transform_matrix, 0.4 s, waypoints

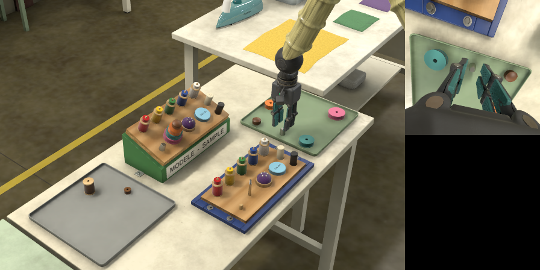R 501 -614 57, -1 0 -100, 85 -53 0, 30. Base. Camera 577 1019 1204, 9 -80 -60, -99 -12 0
matrix: 0.533 0.846 -0.005 0.501 0.846 -0.533 0.000 -0.614 -0.003 -0.004 -1.000 0.057; gripper: 0.030
base: 0.000 0.000 0.000

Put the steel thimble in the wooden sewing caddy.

matrix: 0.534 0.846 -0.005 0.501 0.846 -0.534 0.000 -0.615 -0.003 -0.004 -1.000 0.027
